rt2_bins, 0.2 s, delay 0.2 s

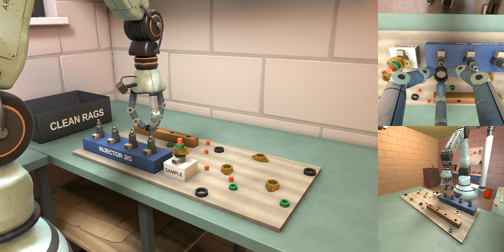R 349 130 135, 0 0 -100, 22 98 0, 25, tips 0 -20 147, 18 11 147, -19 11 146. Base. Camera -40 -561 398, 57 76 -33, 79 -61 -2

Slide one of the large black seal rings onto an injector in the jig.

0 127 127 117 128 128 126 215 128 128 128 128 128 128 128 128 128 128 128 128
